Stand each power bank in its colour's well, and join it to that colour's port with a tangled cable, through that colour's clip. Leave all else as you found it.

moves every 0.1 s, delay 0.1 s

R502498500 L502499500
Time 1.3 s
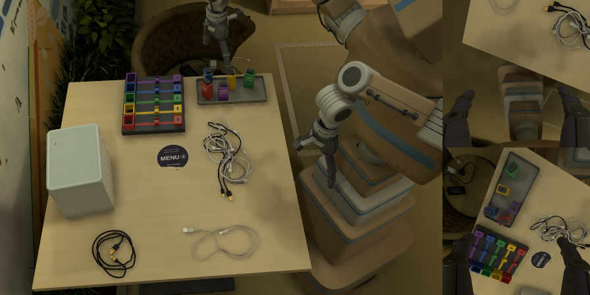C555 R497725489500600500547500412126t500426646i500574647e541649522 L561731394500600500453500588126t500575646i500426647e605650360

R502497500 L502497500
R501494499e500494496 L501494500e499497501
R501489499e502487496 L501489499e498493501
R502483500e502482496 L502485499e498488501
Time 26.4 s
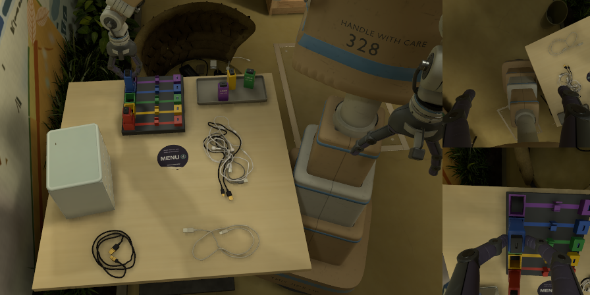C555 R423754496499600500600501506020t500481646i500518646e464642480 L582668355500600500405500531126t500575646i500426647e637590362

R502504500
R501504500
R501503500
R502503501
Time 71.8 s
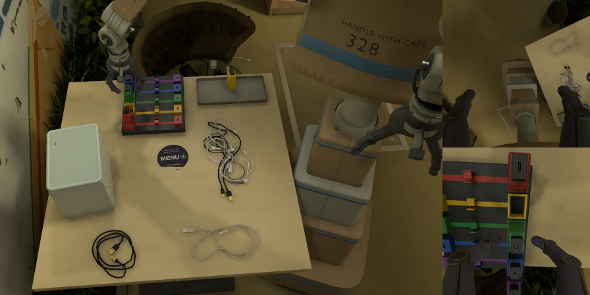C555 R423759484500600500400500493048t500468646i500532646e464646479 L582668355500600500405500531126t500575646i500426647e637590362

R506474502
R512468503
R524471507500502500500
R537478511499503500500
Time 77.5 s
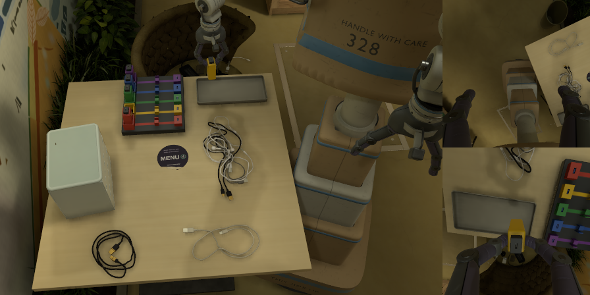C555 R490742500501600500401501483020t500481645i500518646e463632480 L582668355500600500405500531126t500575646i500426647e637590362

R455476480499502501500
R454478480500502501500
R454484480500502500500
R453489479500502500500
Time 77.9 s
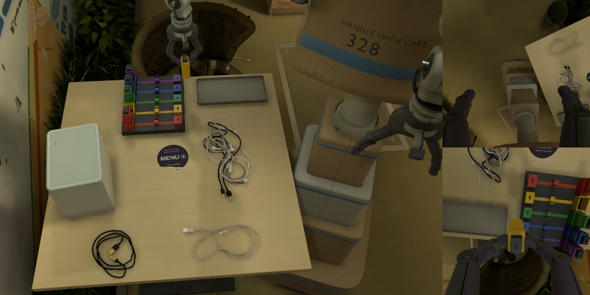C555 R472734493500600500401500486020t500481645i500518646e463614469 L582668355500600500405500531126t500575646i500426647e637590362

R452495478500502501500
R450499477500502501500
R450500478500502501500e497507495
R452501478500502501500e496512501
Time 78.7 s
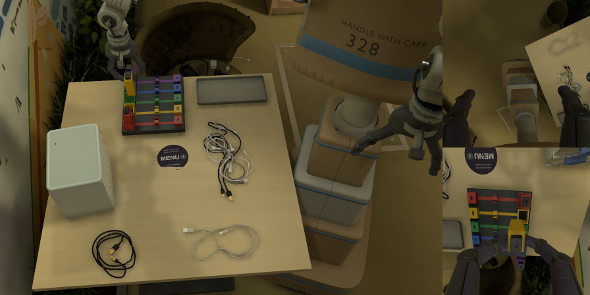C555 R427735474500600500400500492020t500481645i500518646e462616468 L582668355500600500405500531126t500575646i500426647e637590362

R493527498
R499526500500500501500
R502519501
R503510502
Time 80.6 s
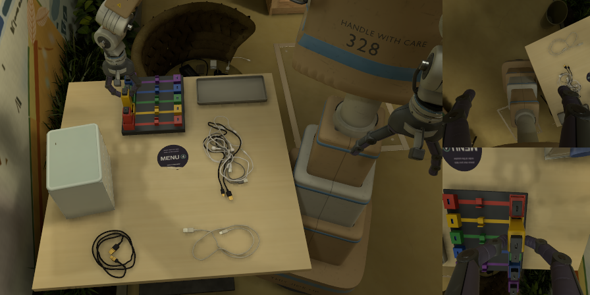C555 R424751473500600500400500493020t500481645i500518646e461635475 L582668355500600500405500531126t500575646i500426647e637590362

R502502501500500500500
R502502501
R502503501
R502503501
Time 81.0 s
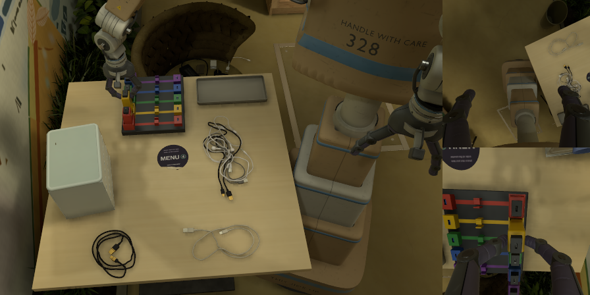C555 R424753473500600500400500493020t500481645i500518646e462638476 L582668355500600500405500531126t500575646i500426647e637590362

R502502501
R502503501
R503503501
R503502501
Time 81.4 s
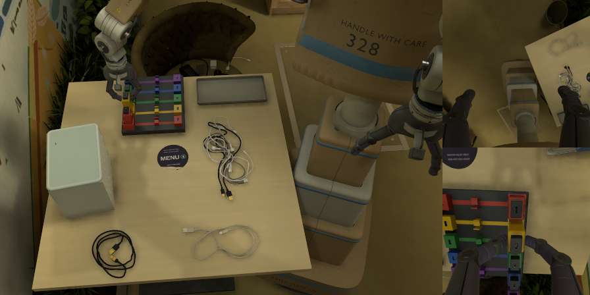C555 R424756473500600500400500493020t500481645i500518646e463643478 L582668355500600500405500531126t500575646i500426647e637590362

R502502502
R502503501
R503503501
R503503501
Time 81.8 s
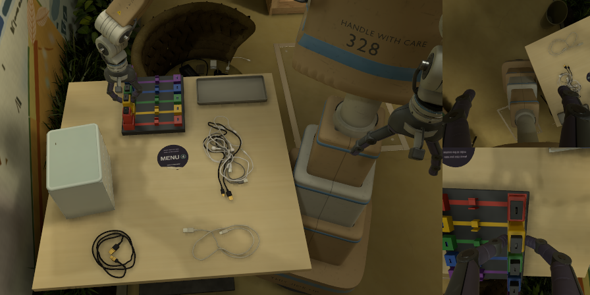C555 R424758473500600500400500493020t500481645i500518646e464646478 L582668355500600500405500531126t500575646i500426647e637590362

R502503501
R502502501
R503497501
hold
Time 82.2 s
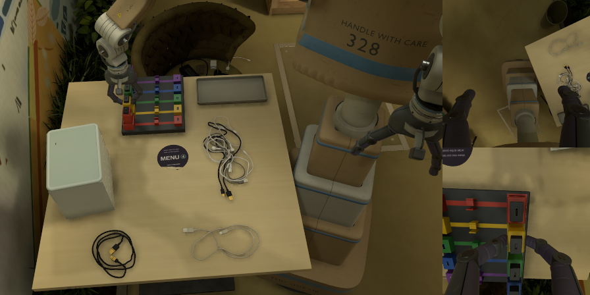C555 R424760473500600500400500493020t500481645i500518646e464649478 L583668355500600500405500531126t500575646i500426647e637590362

hold
hold
hold
hold
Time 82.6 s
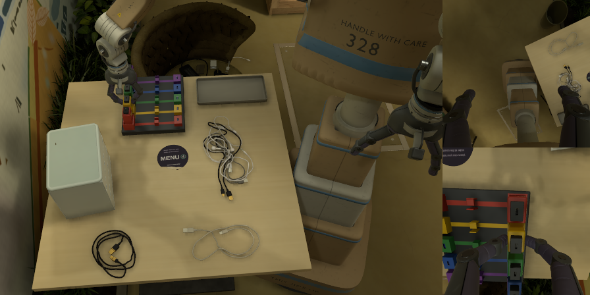C555 R424759473500600500400500493020t500481645i500518646e464648478 L582668355500600500405500531126t500575646i500426647e637590362

Rt500513495i500481493 L502505501497503502500t500496500i500505500e503499499
Rt500505499i500493498 L503511501495505504500t500488500i500512500e508498497
Rt500499500i500501500 L503508501497503503500t500488500i500512500e506499498
Rt500497500i500503500e498499496 Lt500490500i500511500
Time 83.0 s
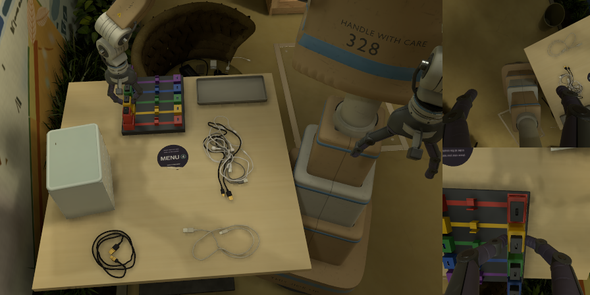C555 R424759473500600500400500493021t500481646i500518646e464648478 L583671355497600496406499535121t500569646i500432647e639589361

Rt500495500i500504500 Lt500493500i500511500
Rt500484500i500516500e498496495 Lt500495500i500511500
Rt500483500i500517500 Lt500495500i500511500
Rt500488500 Lt500494500i500511500
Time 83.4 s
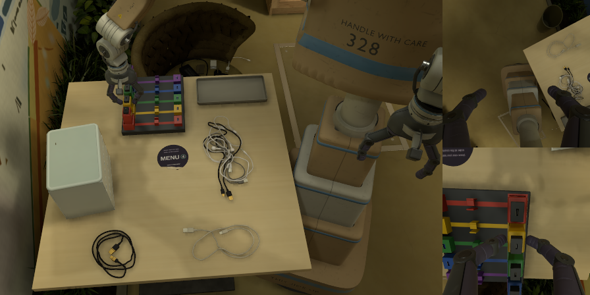C555 R424760473500600500400500493034t500474646i500525646e463647477 L582671355496600496406498535095t500557646i500446647e640589361

Re499499496 Lt500493500i500511500
Lt500492500i500510500
L502499501499500501500t500492500i500505500
L503510500494505504500t500492500i500503500
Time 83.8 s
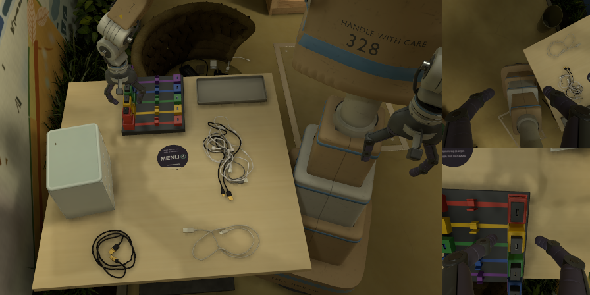C555 R424759472500600500400500494059t500462646i500538646e463645476 L583671355496600496406498535074t500550646i500459647e640589361

R502497501 L504527500488511508500t500492500
R502493501 L505538500483516511500t500498499i500511498
R502487501 L506542500480517512500t500500499i500501500
R504478500500499499500 L505542500479517511500t500498500e494527485
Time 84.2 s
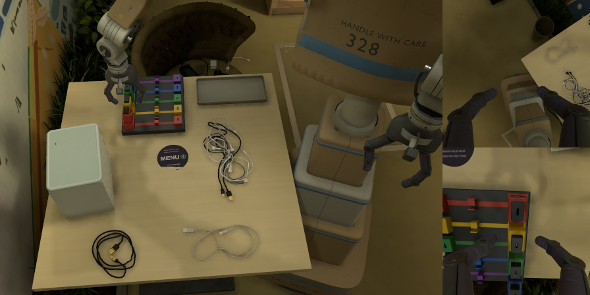C555 R424758473500600500400500493059t500462646i500538646e463644476 L583682354485597482413495549061t500541646i500463647e644593356

R506469499499498498500 L504539501480515510500e484530489
R515468494498495495500 L503530501484512508500
R527473488497491492500e502479508 L503520501488509505500
R538481483496486488500e502488505 L503511500493505503500
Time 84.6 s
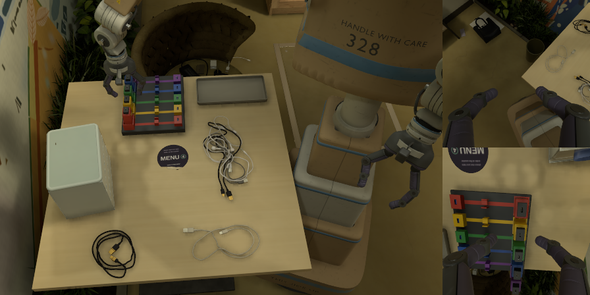C555 R426749472502600499400502491059t500462646i500538646e462633478 L584697353466587463425499567060t500539646i500463647e639604351

R547489479495482485500 L502503501
R552492477493480484500
R552491476492480484500
R551489475490478485500
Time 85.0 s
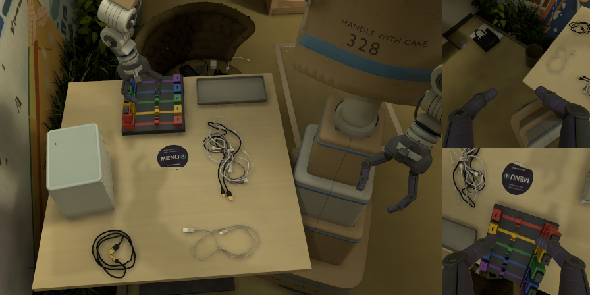C555 R446742462523597494409520465059t500462646i500538646e463628480 L584701353460582459430502571060t500539646i500463647e637607351

R548488474488477487500
R543486472486476489500
R538484469484474492500
R533483467483473495500
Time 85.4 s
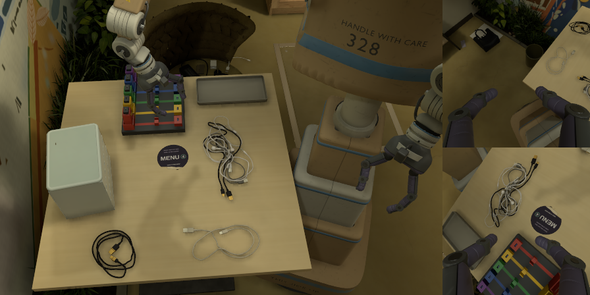C555 R466737449543590490431526432059t500462646i500538646e463627479 L584701353460582459430502571060t500539646i500463647e637607351

R528484467482473497500
R525485466480473499500
R523486467480473500500
R523487468480473501500
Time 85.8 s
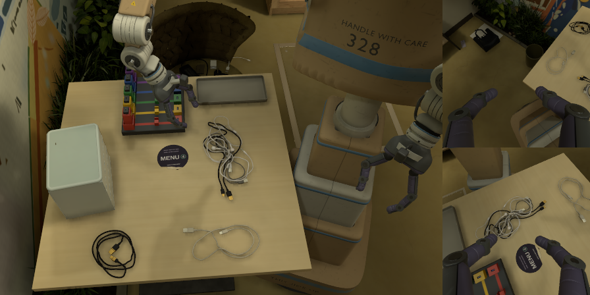C555 R478730434552584486466505406059t500462646i500538646e462629478 L584701353460582459430502571060t500539646i500463647e637607351

R524488469481472502500
R523489472481472503500
R523490473482473504500
R523491473482472505500
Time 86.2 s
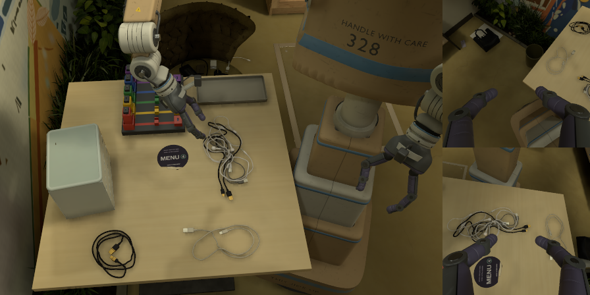C555 R488726420555582484508476403059t500462646i500538646e461634475 L584701353460582459430502571060t500539646i500463647e637607351

R523492475482472505500
R523492476483472505500
R524492477483472506500
R524493479484472506500
